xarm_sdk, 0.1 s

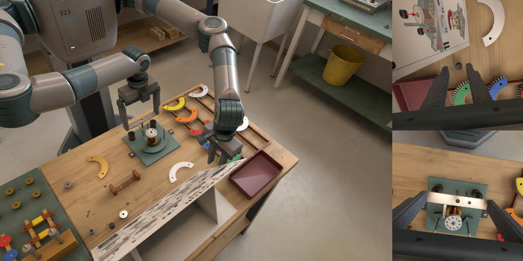R 469 2 89, 0 0 -100, 0 100 0, 123. L 776 98 55, 0 0 -100, -100 -1 0, 35. Base. Camera 1067 -339 821, -44 48 -76, 66 75 9
right.set_servo_cartesian([468.9, 2.2, 89.3, 179.9, 0.0, -179.8])
right.set_gripper_position(820)
left.set_servo_cartesian([776.3, 98.4, 54.5, -180.0, -0.1, -89.7])
left.set_gripper_position(235)
base.move(0.0, 0.0, 0.0)

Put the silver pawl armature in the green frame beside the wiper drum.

right.set_servo_cartesian([468.6, 1.7, 82.4, 179.8, 0.1, -179.8])
right.set_gripper_position(780)
left.set_servo_cartesian([776.2, 98.5, 54.6, -180.0, -0.1, -89.7])
